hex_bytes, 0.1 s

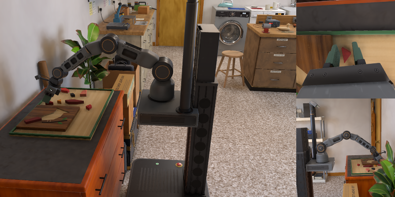R -581 709 1551, -50 87 -4, -8 0 100, 35. Base. Camera 755, 1 41 91, 100 -1 0

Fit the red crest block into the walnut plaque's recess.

7FC80080A800800800A07800800800
